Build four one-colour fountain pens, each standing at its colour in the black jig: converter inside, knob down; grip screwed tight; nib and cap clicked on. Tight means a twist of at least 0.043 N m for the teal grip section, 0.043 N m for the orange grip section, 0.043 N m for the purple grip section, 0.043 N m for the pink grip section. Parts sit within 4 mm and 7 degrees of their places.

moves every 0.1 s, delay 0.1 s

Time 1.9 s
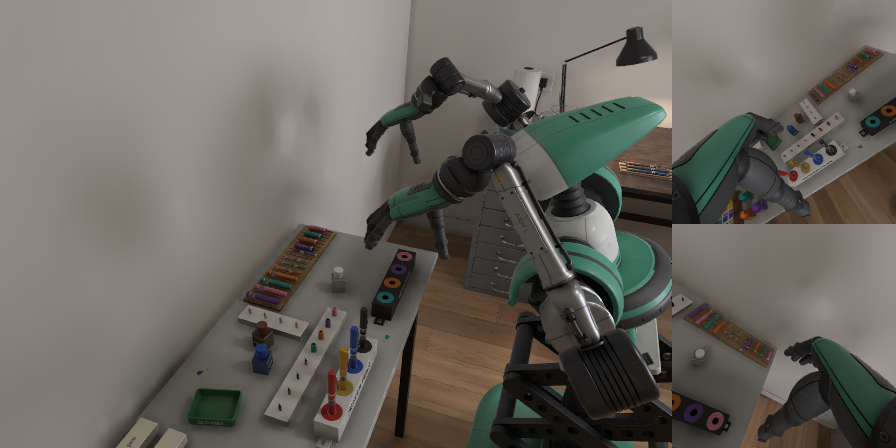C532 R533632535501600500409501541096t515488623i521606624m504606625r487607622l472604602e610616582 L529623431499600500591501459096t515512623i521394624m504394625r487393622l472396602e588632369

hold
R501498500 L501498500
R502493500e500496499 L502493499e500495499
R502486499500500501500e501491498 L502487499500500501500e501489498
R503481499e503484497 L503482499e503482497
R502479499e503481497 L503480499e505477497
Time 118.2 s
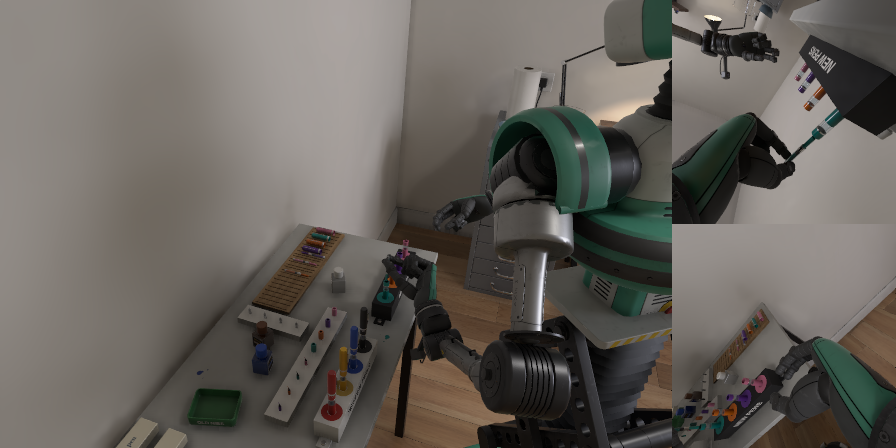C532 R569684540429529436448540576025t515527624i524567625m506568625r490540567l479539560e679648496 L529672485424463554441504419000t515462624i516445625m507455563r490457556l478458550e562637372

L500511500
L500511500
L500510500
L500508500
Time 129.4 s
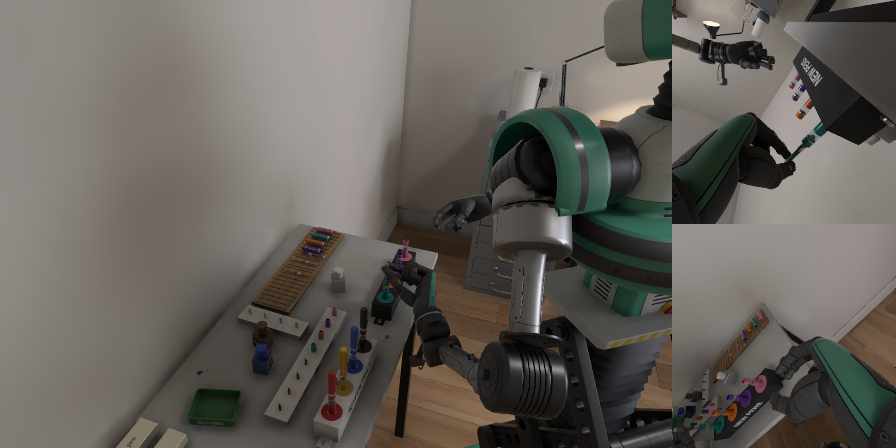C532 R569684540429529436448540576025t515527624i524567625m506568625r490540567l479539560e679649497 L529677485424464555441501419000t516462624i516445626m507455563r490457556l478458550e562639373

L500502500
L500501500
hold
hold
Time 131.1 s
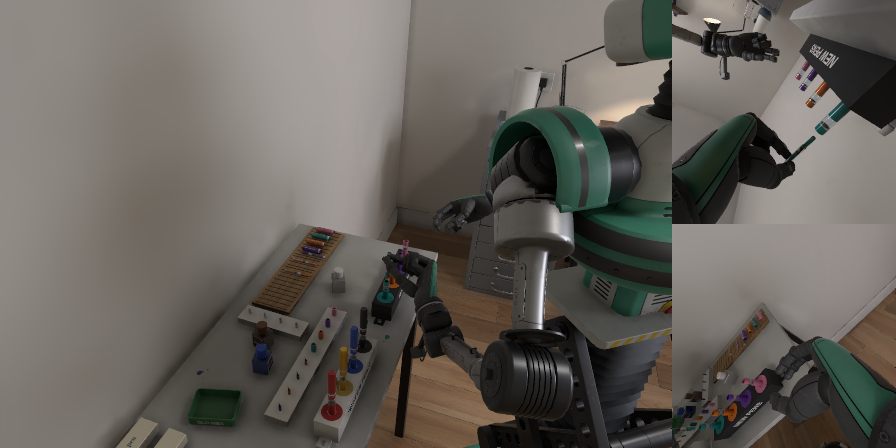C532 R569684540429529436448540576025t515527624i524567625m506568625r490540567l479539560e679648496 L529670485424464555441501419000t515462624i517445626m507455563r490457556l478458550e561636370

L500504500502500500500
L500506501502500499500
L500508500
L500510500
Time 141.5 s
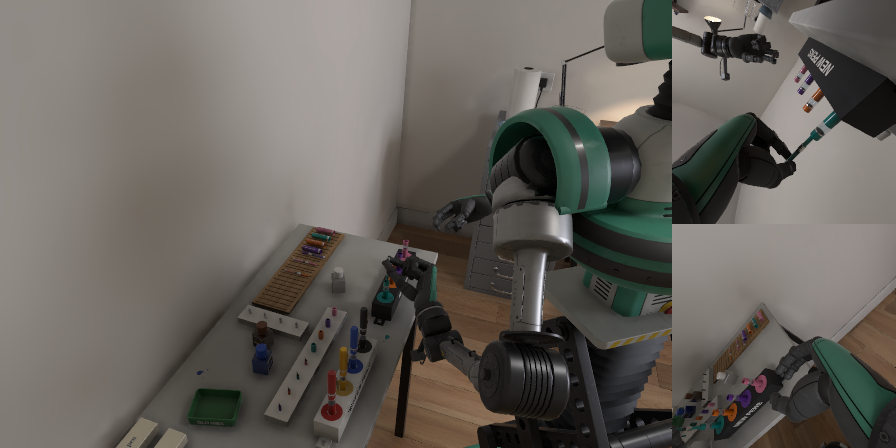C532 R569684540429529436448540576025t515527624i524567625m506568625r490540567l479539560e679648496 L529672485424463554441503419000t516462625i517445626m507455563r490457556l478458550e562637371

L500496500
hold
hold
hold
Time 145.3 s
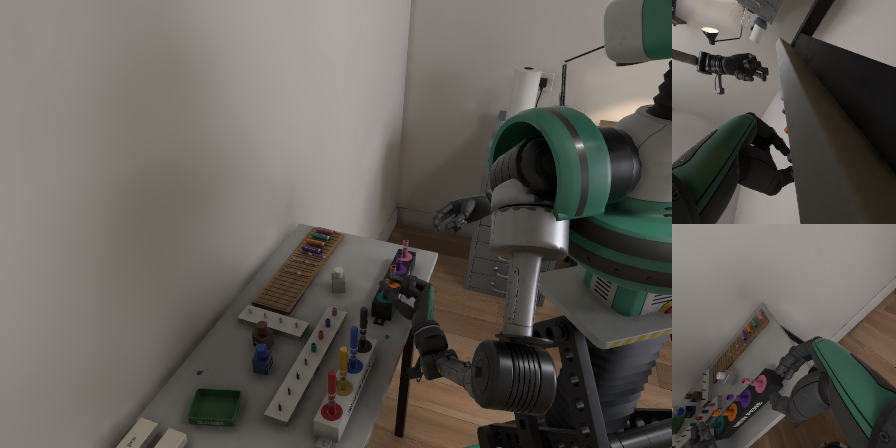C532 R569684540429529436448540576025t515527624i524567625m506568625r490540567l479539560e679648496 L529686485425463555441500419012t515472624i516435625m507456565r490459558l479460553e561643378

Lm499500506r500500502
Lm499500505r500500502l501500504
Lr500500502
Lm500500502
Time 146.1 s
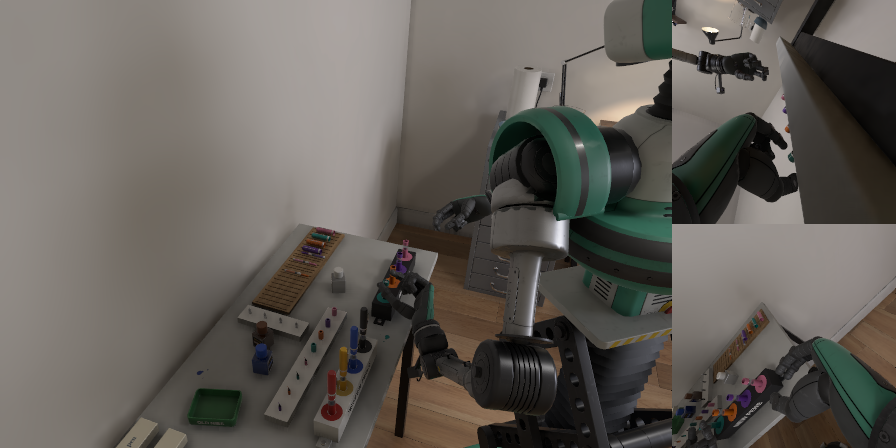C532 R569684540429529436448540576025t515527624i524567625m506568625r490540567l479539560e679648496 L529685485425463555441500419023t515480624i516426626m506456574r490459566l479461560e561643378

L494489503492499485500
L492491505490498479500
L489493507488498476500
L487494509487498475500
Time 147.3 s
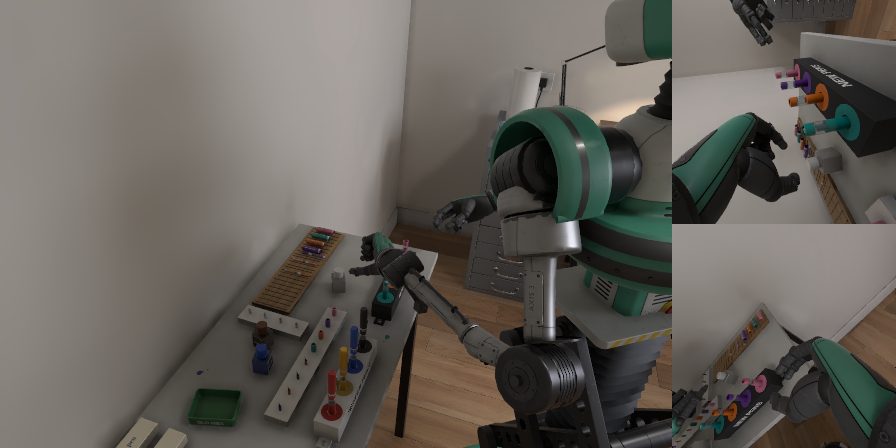C532 R569683540429529436448540576025t515527624i524567625m506568625r490540567l479539560e679648496 L511683497433561542451507413023t515479624i516426626m506456574r490459566l479461560e570648383

L462504522486498474500
L460505524486498475500
L456507526486498475500
L453509528487498475500
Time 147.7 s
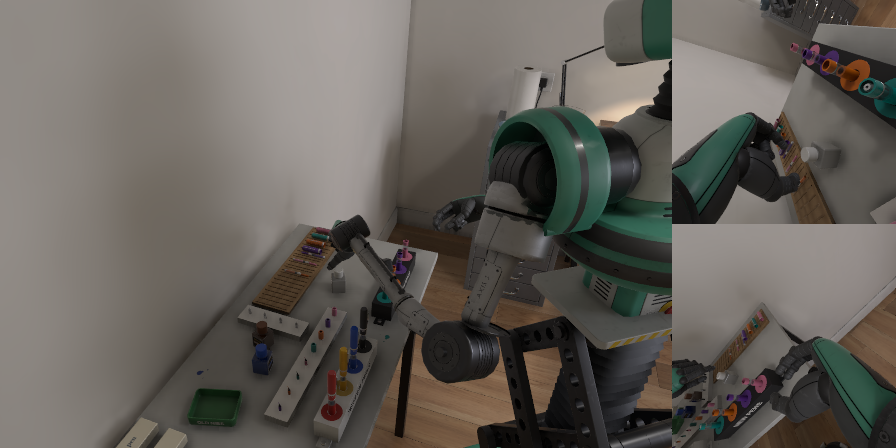C532 R569683540429529436449540576025t515527624i524567625m506568625r490540567l479539560e679648496 L497686506459588525456505410023t515479624i516426626m506456574r490459566l479461560e545653403

L453509528489498478500
L458509525491498483500
L463509522492498486500
L470508518494499490500
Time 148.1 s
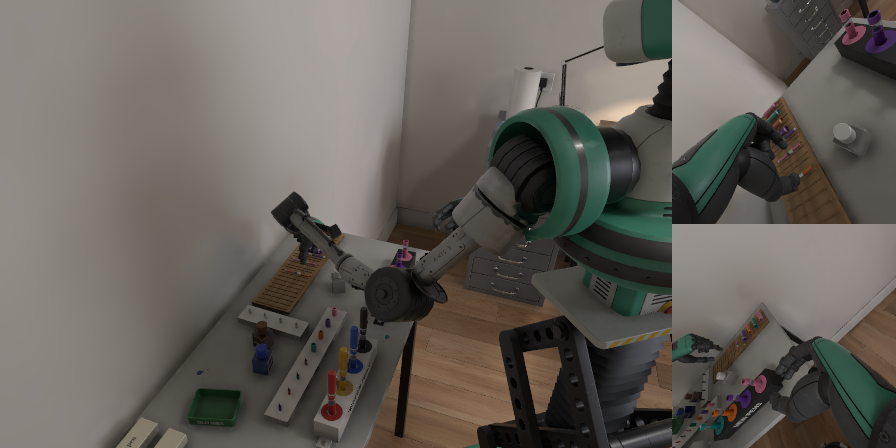C532 R569684540429529436449540576025t515527624i524567625m506568625r490540567l479539560e679648496 L480690517489599507459502409023t515479624i516426626m506456574r490459566l479461560e525645429

L477507514497499493500
L486505508498499497500
L494502503
hold
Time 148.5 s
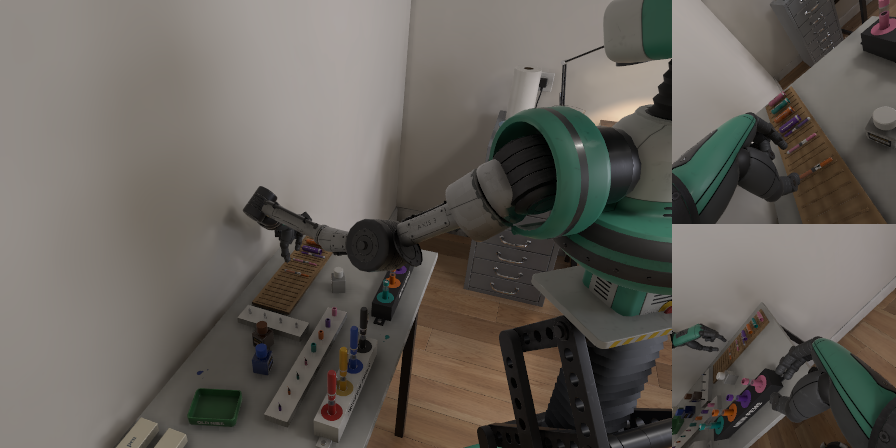C532 R569684540429529436449540576025t515527624i524567625m506568625r490540567l479539560e679648496 L471693523501600500461500408023t515479624i516426626m506456574r490459566l479461560e518634447

hold
hold
hold
hold
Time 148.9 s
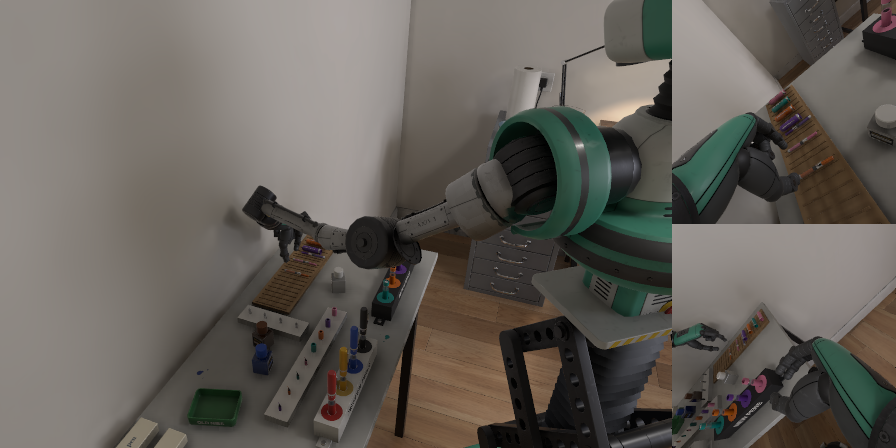C532 R569684540429529436448540576025t515527624i524567625m506568625r490540567l479539560e679648496 L470693523500600500461500408023t515479624i516426626m506456574r490459566l479461560e518633447

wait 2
L510502499
L521504497501500499500
L533507493
L538509492501500499500
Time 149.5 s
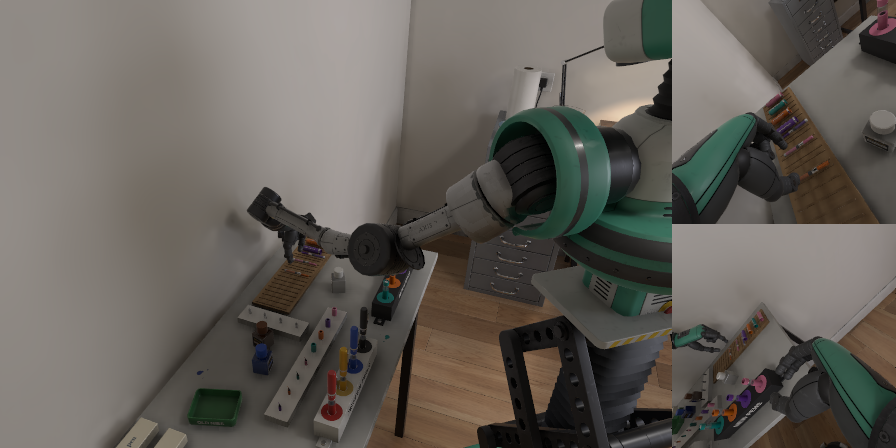C532 R569684540429529436448540576025t515527624i524567625m506568625r490540567l479539560e679648496 L474694523500600500461500408023t515479624i516426626m506456574r490459566l479461560e520637444

L533514493
L521517495
L508516498
L499512500
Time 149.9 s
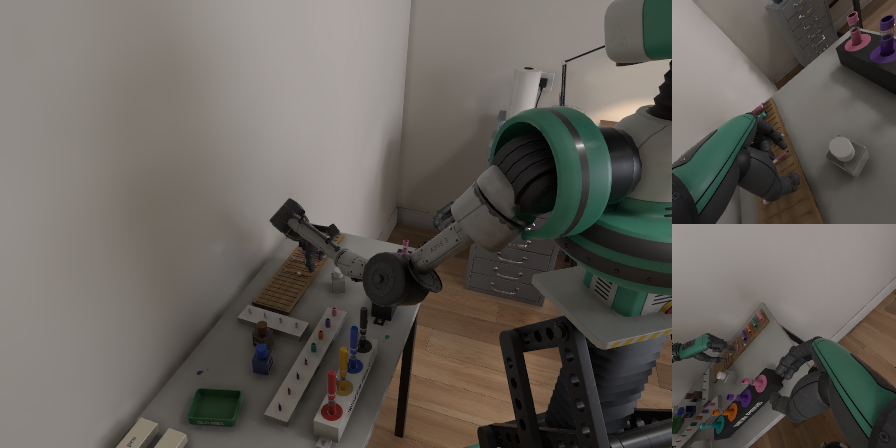C532 R569683540429529436448540576025t515527624i524567625m506568625r490540567l479539560e679648496 L487699520501600501461501408023t515479624i516426626m506456574r490459566l479461560e526645434

L492506503501500500500
L488503505
L485501506
L483500506
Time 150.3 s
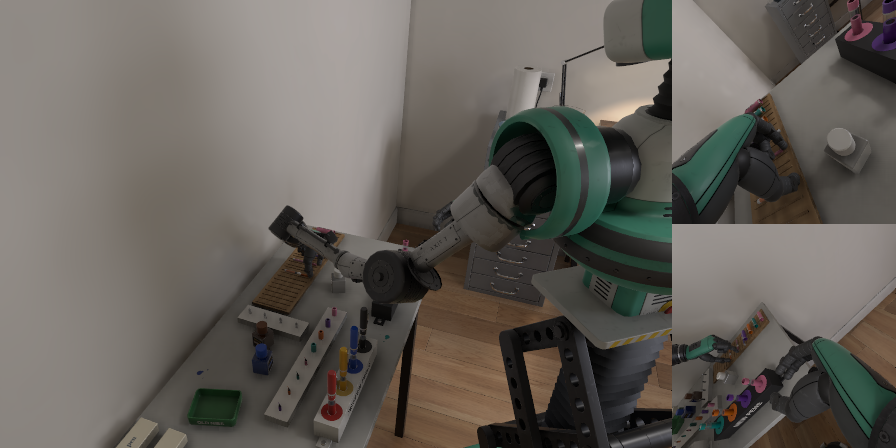C532 R569683540429529436448540576025t515527624i524567625m506568625r490540567l479539560e679648496 L484703521501600502461502408023t515479624i516426626m506456574r490459566l479461560e526644437

L483499506
L485499506
L488500505
L491500503
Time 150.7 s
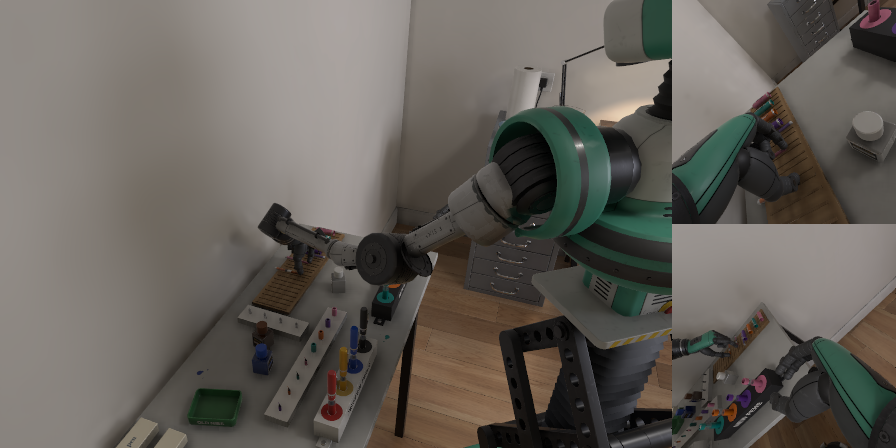C532 R569684540429529436448540576025t515527624i524567625m506568625r490540567l479539560e679648496 L478703523501600502461502408023t515479624i516426626m506456574r490459566l479461560e523639444

L496498501
L499495500i499501499
L502491499
L502487499500500501500
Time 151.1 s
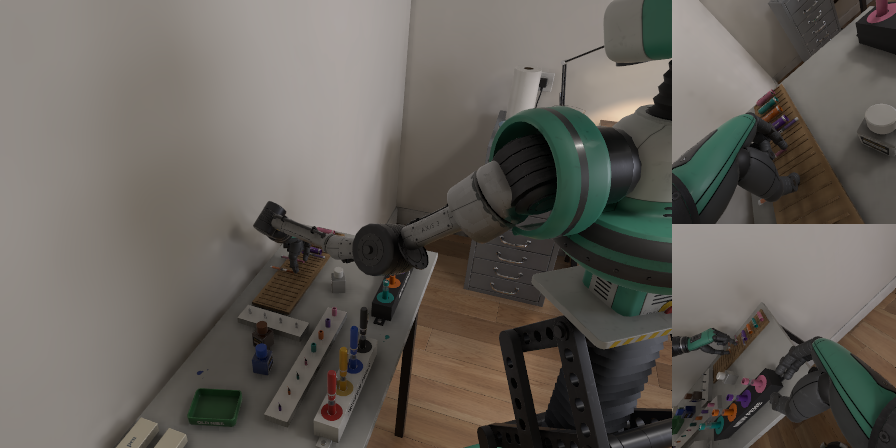C532 R569684540429529436448540576025t515527624i524567625m506568625r490540567l479539560e679648496 L476702524501600502461502408023t515479624i515426626m506456574r490459566l479461560e522637447

L495485503501500504500
L486486508502500508500
L475489514505500514500
L470495517506500518500
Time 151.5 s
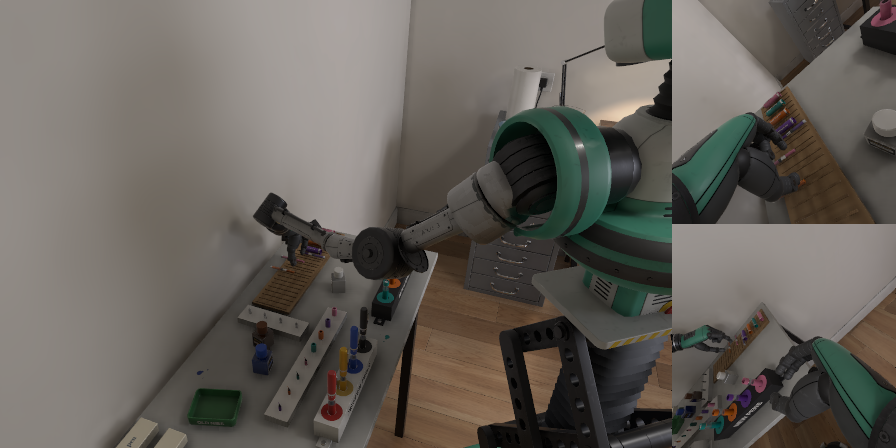C532 R569683540429529436448540576025t515527624i524567625m506568625r490540567l479539560e679648496 L473697526495600504461501408023t515479624i515427625m506456574r490459566l479461560e521637445

L472498516506499517500
L480499512504500513500
L490500506502500507500
L497500502
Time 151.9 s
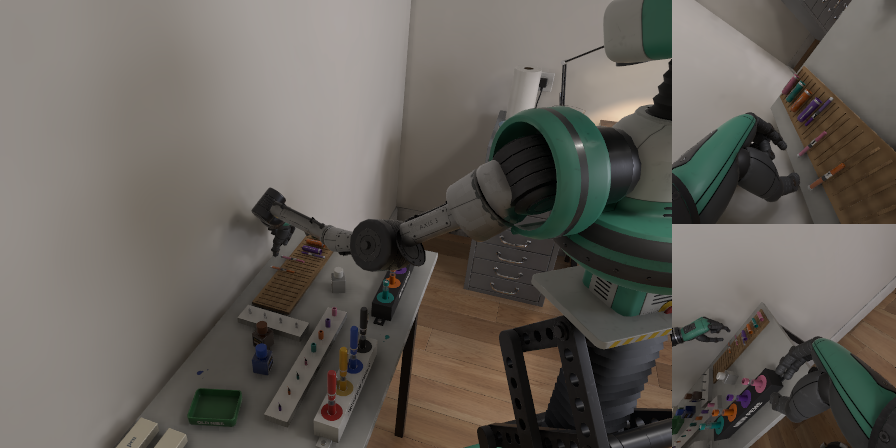C532 R569684540429529436448540576025t515527624i524567625m506568625r490540567l479539560e679648496 L462695533474596511461500408023t515479624i515427625m506456574r490459566l479461560e521635448

hold
hold
Lt500496500i500504500
L501501501t500490500i500510500
L503505503t500498500i500502500
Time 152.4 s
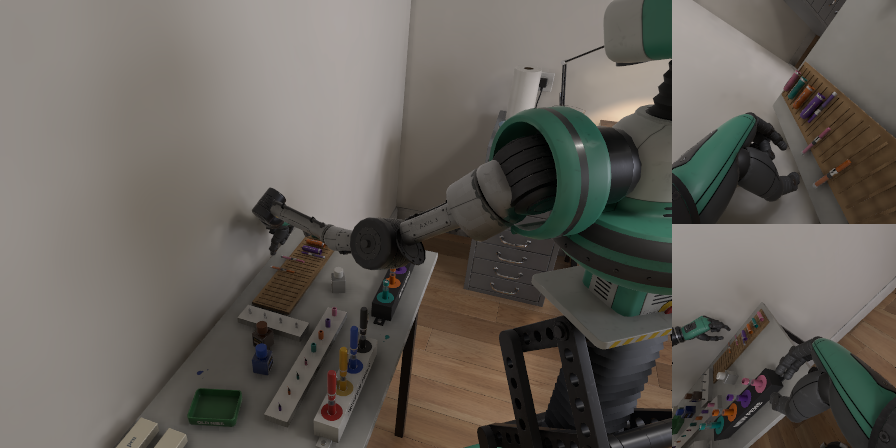C532 R569684540429529436448540576025t515527624i524567625m506568625r490540567l479539560e679648496 L461695533472595512461500408020t515477624i515429625m506456574r490459566l479461560e521635449

L506509505t500493499i501506499m500500498r500500498l500500498
L507513506t500499500i500502500m501500500r500501500l500501500
L507516506500500501500t500498501m500500501r500500501
L505515504t500498501i500502501m500500501l500500501
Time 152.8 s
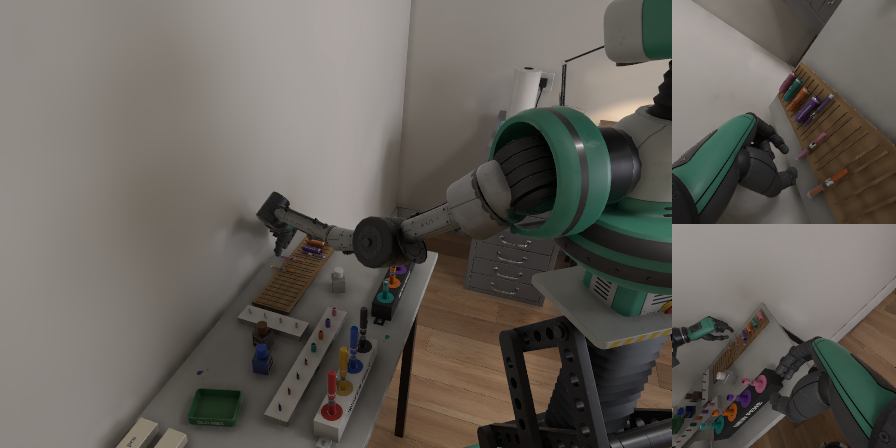C532 R569684540429529436448540576025t515527624i524567625m506568625r490540567l479539560e679648496 L463700535472595512461500408011t515471624i515435625m507456574r490460565l479461559e522635450

L503512502t500499500i500501500
L501508501t500493498i501507498m500500498r500500499l500499499
L500505500t500498499i500502499m499500500r500500499l501500500
Lt500494499i500505499m500500499r500500499l500500499
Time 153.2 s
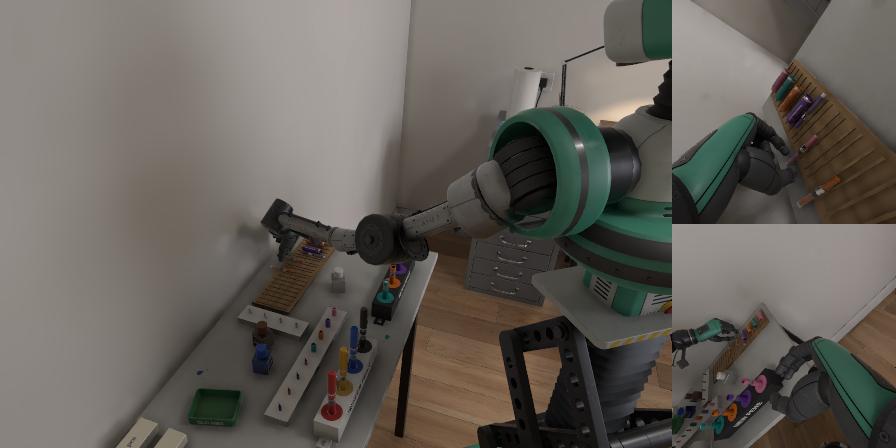C532 R569684540429529436448540576025t515527624i524567625m506568625r490540567l479539560e679648496 L464704536471595512461500408005t515468624i516439624m506456573r490460566l478461559e523635453

Lt501492498i501507498m500500497r500500497l500500497
Lt501491498i501509498l501500497
Lt499505502i499495502m500500502r500500501l500500501
L500500500t499508502m500500502l500500502
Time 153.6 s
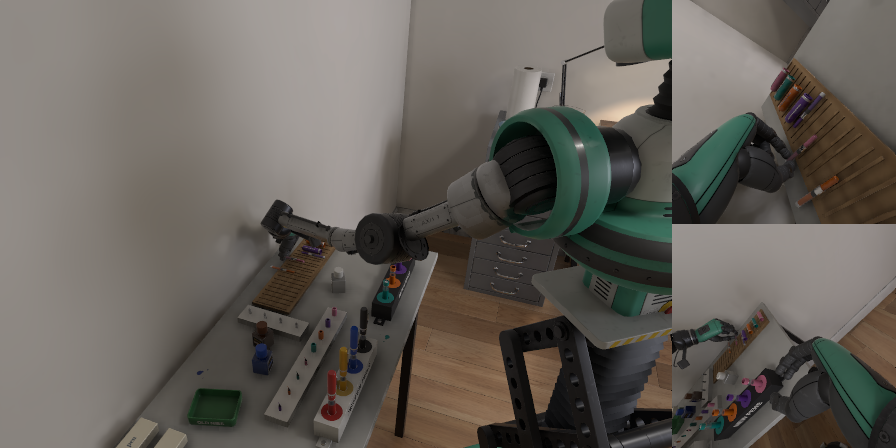C532 R569684540429529436448540576025t515527624i524567625m506568625r490540567l479539560e679648496 L464705536471595512461500408000t516462623i516444623m506456571r490460563l479461557e523635453

Lt499509502i499492502m500500502
Lt500503500i500498500m500500501l500500501
hold
Lt500499500
Le495497496
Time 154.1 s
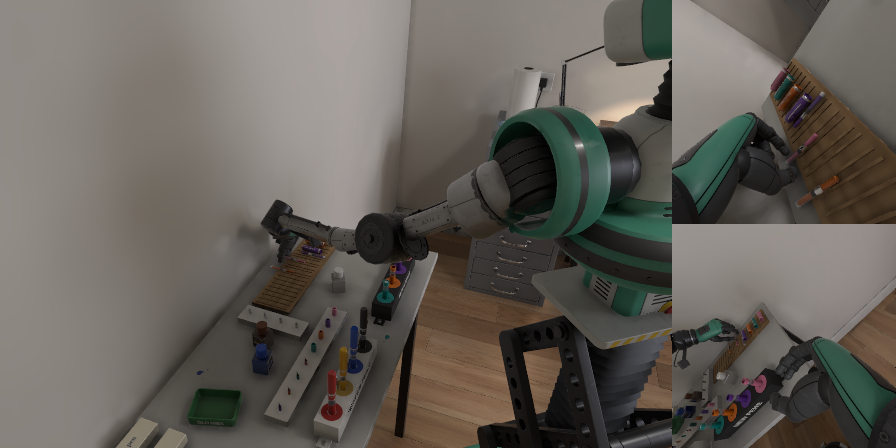C532 R569684540429529436448540576025t515527624i524567625m506568625r490540567l479539560e679648496 L464705536471595512461500408008t515470624i516437625m506457574r490460566l478461559e523635453

Le491495493
Le490493492
L501500500e491493493
Le491492494
